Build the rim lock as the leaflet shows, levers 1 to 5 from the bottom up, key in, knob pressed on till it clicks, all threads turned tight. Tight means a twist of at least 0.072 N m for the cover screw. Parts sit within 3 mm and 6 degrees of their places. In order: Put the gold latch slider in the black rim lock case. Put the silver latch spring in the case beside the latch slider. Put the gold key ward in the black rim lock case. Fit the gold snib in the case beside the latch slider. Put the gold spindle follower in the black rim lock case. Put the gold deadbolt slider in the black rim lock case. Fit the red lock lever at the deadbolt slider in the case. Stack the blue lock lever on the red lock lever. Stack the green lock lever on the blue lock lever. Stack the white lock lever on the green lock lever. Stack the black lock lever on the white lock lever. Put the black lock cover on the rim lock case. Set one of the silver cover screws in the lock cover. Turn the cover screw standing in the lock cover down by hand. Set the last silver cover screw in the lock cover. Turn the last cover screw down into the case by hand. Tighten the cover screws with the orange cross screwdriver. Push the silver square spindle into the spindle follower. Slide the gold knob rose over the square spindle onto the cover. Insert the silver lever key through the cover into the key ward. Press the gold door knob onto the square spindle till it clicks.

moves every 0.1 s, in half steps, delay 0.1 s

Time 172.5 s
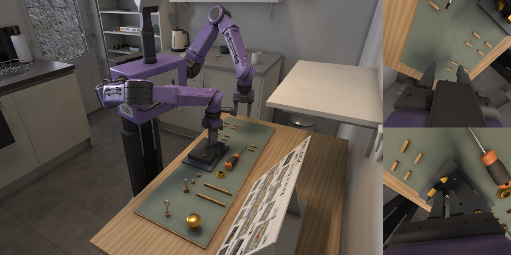C530 R520656483500600500557500418015e456577433 L558642521500600500401500514052e533535582

R499500502500398500500e497578477
R498500503500414500500e495644476 Le501500498
R500500500500426500500e491702488
R501502494500450500500e489672499
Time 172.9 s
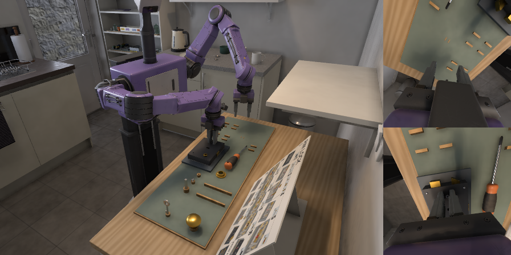C530 R520655484500600500593500462015e456596430 L558642521500600500401500514052e533535582

hold
hold
R500500500498498499485
hold
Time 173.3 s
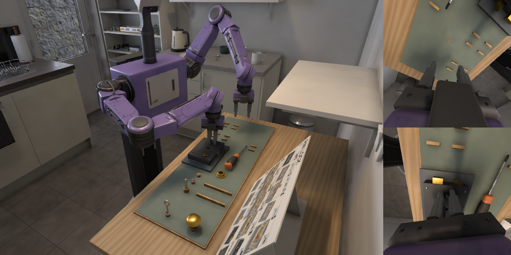C530 R520656483500600500597500478015e455609430 L558642521500600500401500514052e533535582

hold
hold
R500500500500508500500
R500500500500544500500e499492497
